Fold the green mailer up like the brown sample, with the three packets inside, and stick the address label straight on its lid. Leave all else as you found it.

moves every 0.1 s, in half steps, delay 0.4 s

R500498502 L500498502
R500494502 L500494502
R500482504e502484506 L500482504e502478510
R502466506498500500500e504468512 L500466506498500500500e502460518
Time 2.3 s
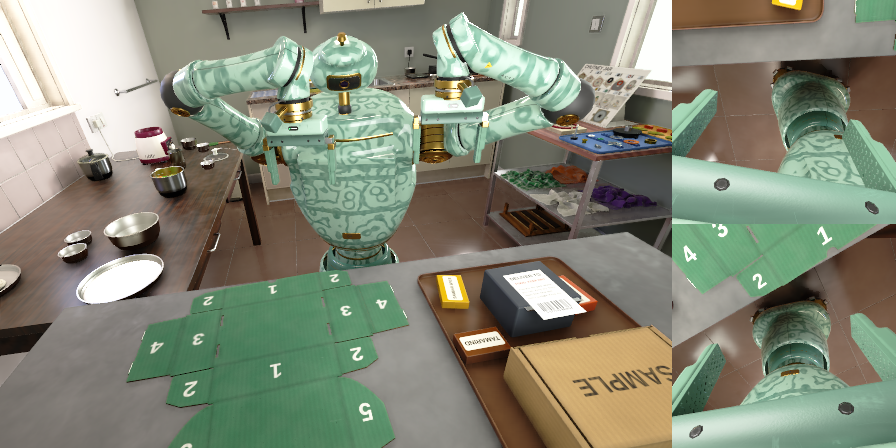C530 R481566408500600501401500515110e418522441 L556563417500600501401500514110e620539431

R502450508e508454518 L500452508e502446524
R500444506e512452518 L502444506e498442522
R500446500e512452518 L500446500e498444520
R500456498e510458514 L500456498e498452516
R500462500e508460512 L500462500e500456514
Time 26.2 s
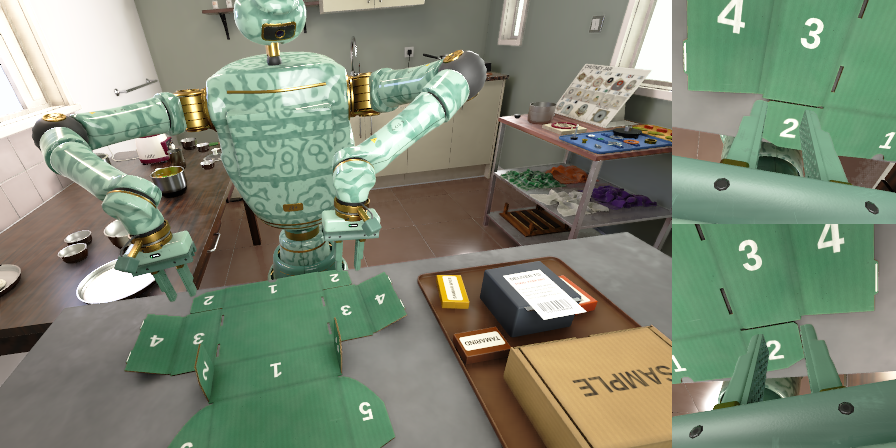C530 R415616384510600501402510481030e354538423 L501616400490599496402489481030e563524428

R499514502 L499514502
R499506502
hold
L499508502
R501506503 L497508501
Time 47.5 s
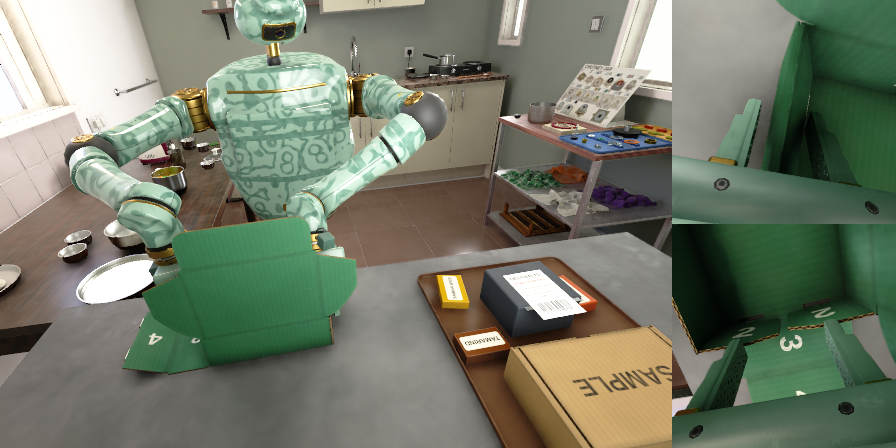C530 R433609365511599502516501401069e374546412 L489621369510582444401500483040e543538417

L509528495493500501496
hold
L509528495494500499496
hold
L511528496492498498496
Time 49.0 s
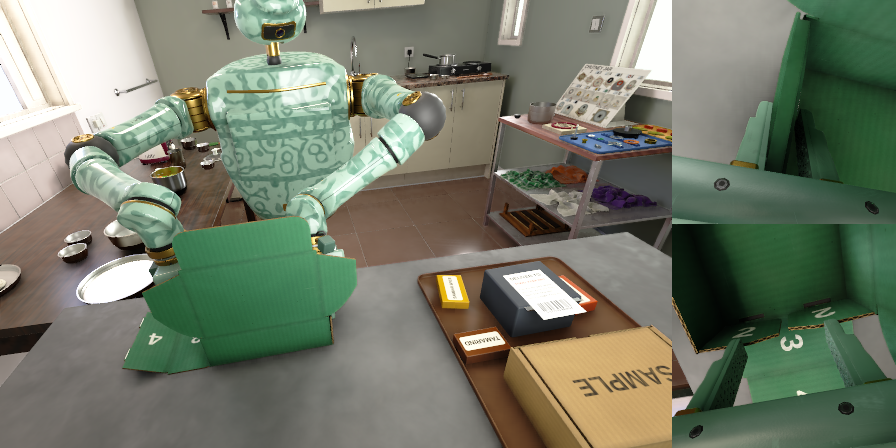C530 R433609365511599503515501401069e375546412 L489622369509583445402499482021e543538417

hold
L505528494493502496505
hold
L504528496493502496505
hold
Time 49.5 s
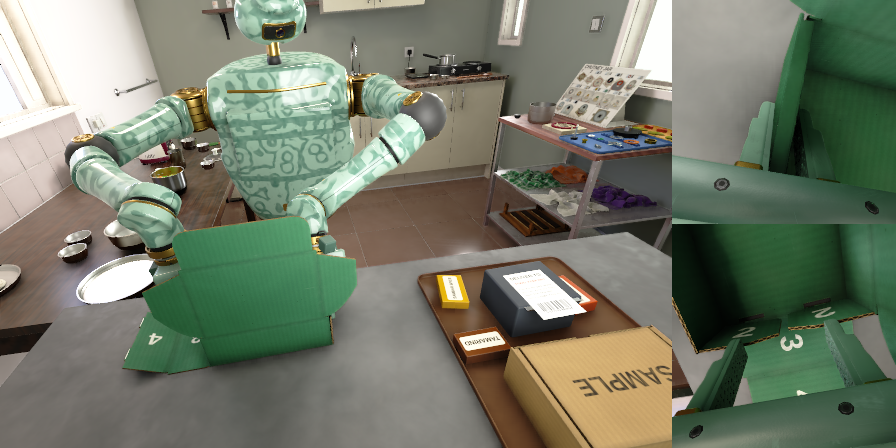C530 R433609365511599503515501401069e375546412 L489622369509583445402499482017e543538417

L503528495493502496505
hold
hold
L503514495492502498490
L501502494
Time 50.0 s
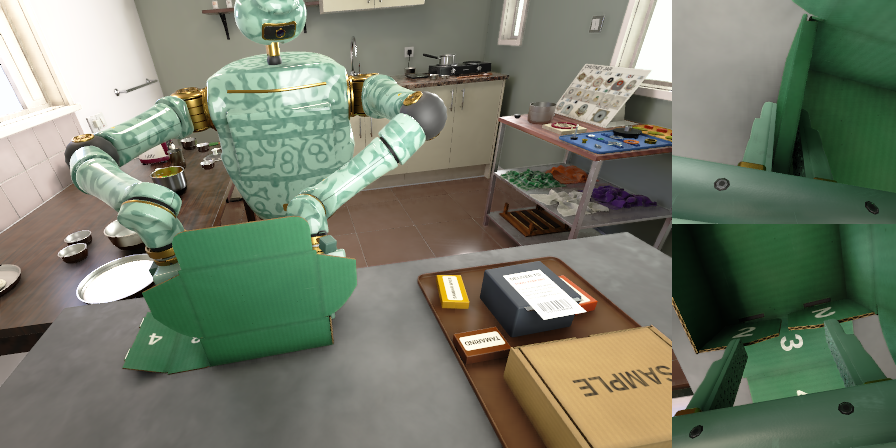C530 R433609365511599503515501401069e375546412 L490622369510583445402499481014e543538417

L498498495493504496503
hold
hold
hold
hold
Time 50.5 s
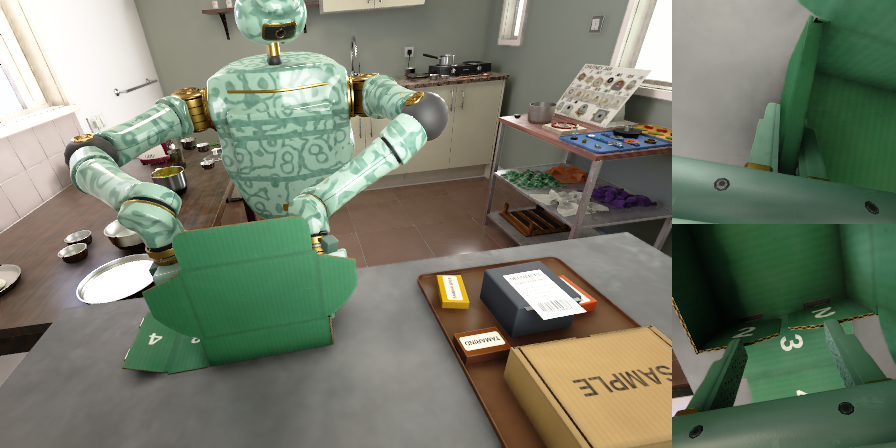C530 R433609365511599503515501401068e374546413 L490622369510583445402499481009e543538417

hold
L499518497
L499528497
L501530498
L501530498498500499496
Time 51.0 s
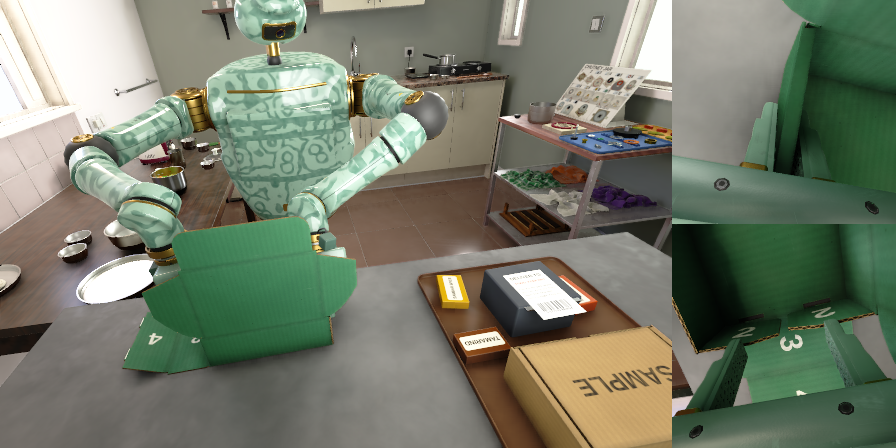C530 R433609365511599502515501401069e374546413 L490621369510581442402500483013e543538418

hold
L499528497496500498497
hold
L499528497497500501497
hold
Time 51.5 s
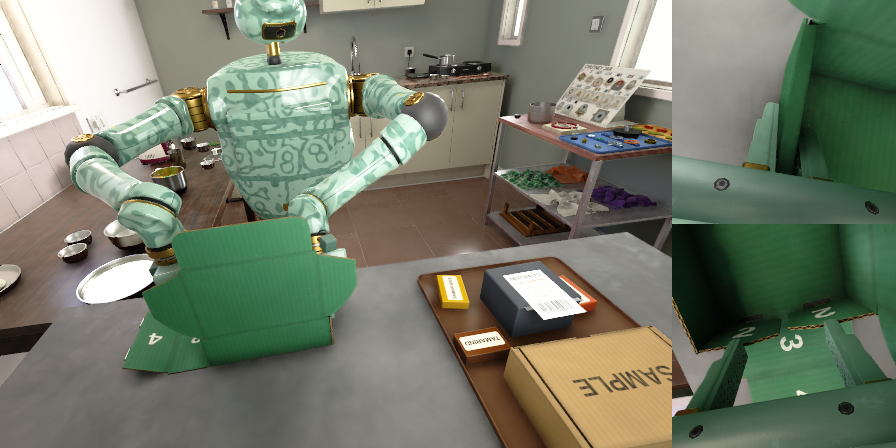C530 R433609365511599502515501401069e374546412 L490622369510582443402500482010e543539418

R499528502502498501497 L497528496496502500497
hold
R499528502501500503500
hold
hold
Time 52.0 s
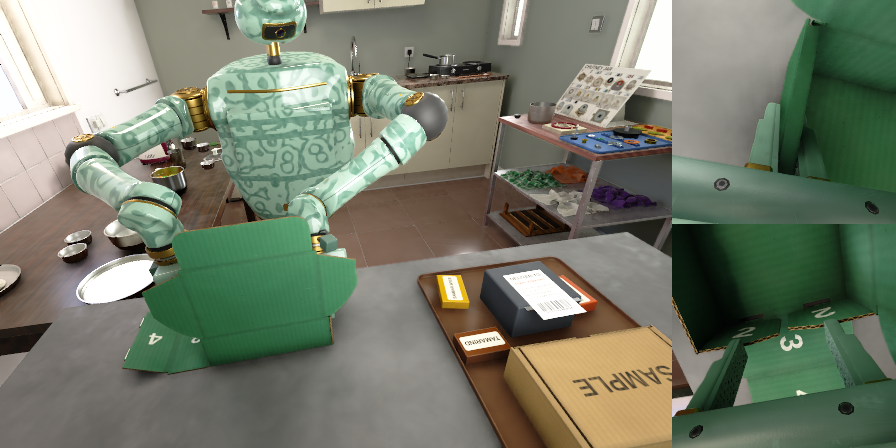C530 R433609365511599503515501401066e374546412 L490622369511582443402500482009e543539418

L497530496496502500504
L499532497
L499536497
L499540497
hold
L500538496
hold
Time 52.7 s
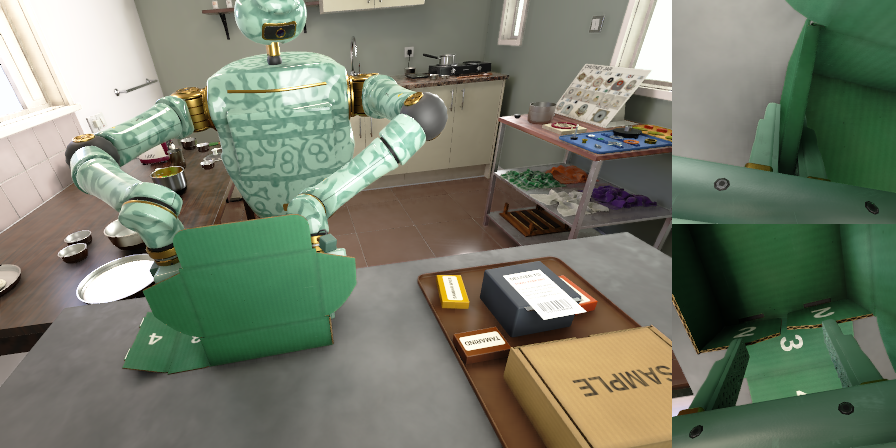C530 R433609365511599503516501401065e375546412 L490622369511582443402501482009e543539417

hold
hold
R499498497489502499465 L503516490
R496472494479510497460 L504500488e496498498
R477464497486536493460 L502496487
R458470508502562487475 L502500492492500498495
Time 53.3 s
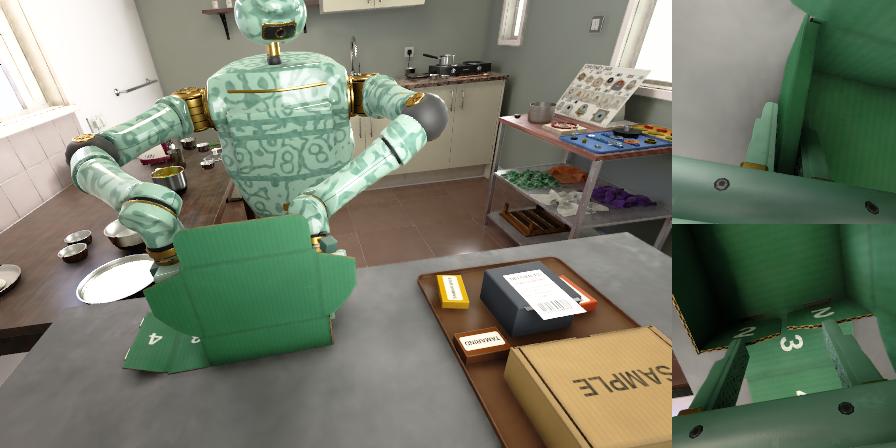C530 R433609365511599502516501401065e375546412 L490622369509583445401499483013e543539418

R445486517513576487500 L501502498
R439496519519580489500e450480529 L501502498
R436500517522580491500e455482529 L502502496497502501500
R435502515523578489500e455488532 L502502496
R433506509524578487500 L500502496497506501500
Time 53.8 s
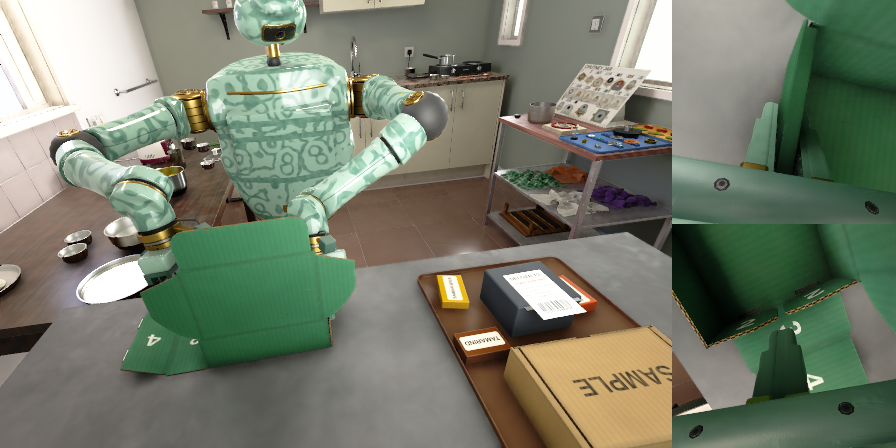C530 R428604365514599492491493401000e365543416 L490621368510582443401500483009e543538417

R428512502526578484500 L499502493498510499500
R427522490528574480500 L501502489498510499500
R429534481526572475500 L499502488498510499500
R436554471518566469500 L497502492498510499500
R445570466510556462500 L498502495498508499500
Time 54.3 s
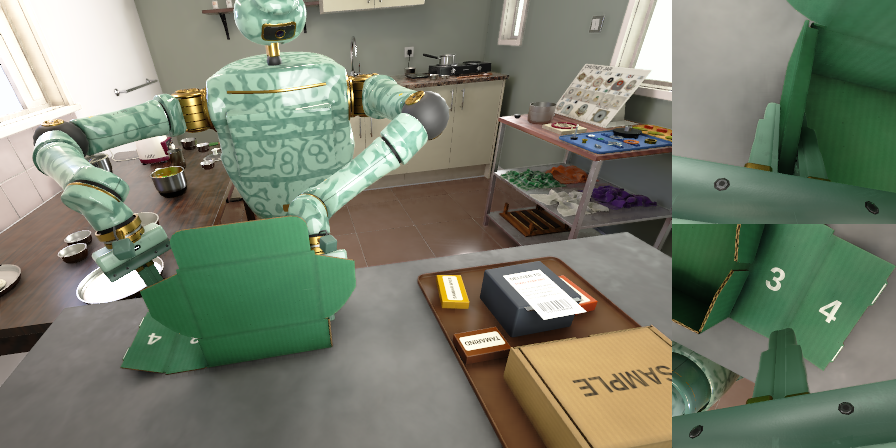C530 R410604369522598499423516438000e351540426 L490621367508581442401500486009e544538418

R466576474504534464500 L499506497
R488568488499514470500 L501510498
R502542496497502483500
L503510499
L503510499
